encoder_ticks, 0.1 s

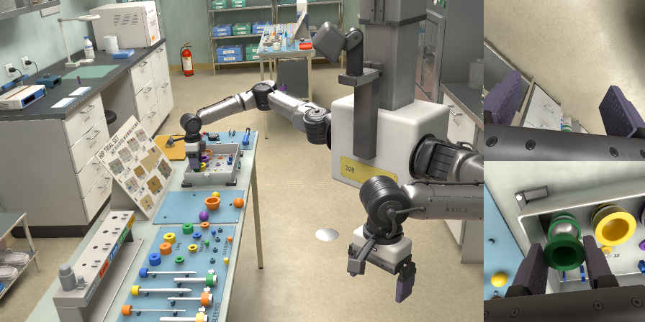R joints 77 108 -89 92 94 -78 28, 252 -723 79, 0 0 -100, -70 -71 0, 44. L joints 116 57 -104 95 105 -97 37, 525 358 264, 0 0 -100, 0 -100 0, 94. Torso joints 292. Base. Camera 1147 779 864, -55 -73 -42, -77 63 -8
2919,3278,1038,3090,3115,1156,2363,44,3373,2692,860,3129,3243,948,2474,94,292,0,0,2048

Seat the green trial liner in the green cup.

2916,3276,1027,3091,3116,1169,2364,35,3373,2692,860,3129,3243,948,2474,94,292,0,0,2048
